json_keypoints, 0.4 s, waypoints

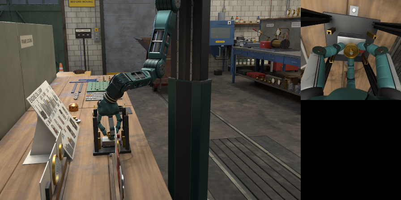R 486 2 70, -9 -4 -99, -47 88 1, 37, tips 0 -26 153, 24 14 153, -23 13 153. Base. Camera 1306 969 517, -73 -65 -23, -66 75 -1
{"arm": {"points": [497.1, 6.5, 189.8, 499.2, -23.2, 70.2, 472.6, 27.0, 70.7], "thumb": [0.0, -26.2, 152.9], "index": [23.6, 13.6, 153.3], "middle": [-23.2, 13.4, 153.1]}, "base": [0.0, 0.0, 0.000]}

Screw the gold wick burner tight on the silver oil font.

{"arm": {"points": [498.8, -3.7, 190.3, 479.7, -20.3, 70.8, 494.7, 22.5, 71.1], "thumb": [0.0, -25.2, 152.7], "index": [20.6, 11.6, 152.3], "middle": [-20.1, 11.4, 151.2]}, "base": [0.0, 0.0, -0.001]}
